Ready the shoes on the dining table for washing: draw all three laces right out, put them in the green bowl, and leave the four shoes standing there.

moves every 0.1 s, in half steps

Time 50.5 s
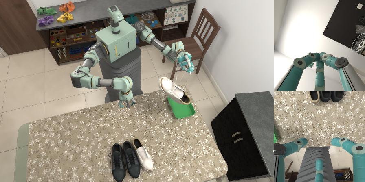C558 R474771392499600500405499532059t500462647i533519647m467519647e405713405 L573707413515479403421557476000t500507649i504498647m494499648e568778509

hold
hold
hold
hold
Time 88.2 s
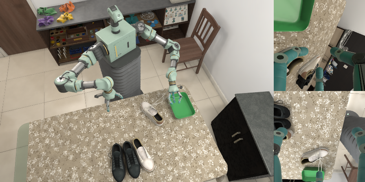C558 R444789406500600501520499598142t500418647i571541646m429541646e373733409 L575837427515558420583449478055t500535647i531482646m469482647e576790543

L528472497466504489500
L526470498466502489500
L523472499468502490500
L516478501476502490500
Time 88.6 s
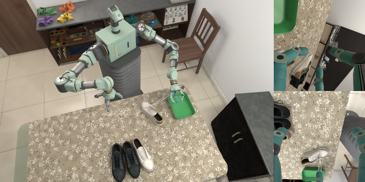C558 R444789406500600501520499598142t500418647i571541646m429541646e373733409 L579833426516541410579441487055t500535647i531482646m469482647e574796548

hold
L504492501492500498500
hold
hold
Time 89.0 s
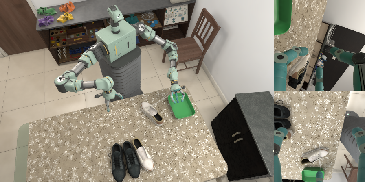C558 R444789406500600501520499598142t500418647i571541646m429541646e373733409 L580832426517536408578438490055t500535647i531482646m469482647e573798550

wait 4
L497498501
hold
hold
hold
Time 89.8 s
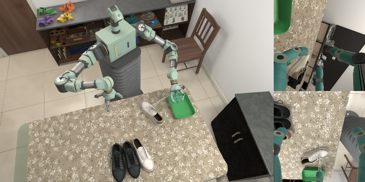C558 R444789406500600501520499598142t500418647i571541646m429541646e374733409 L580832426517536408578439490055t500535647i531482646m469482647e572799550

R522510503500482500500
R547522505500462500500
R577538504500438500500e584490468
R596548504500424500500
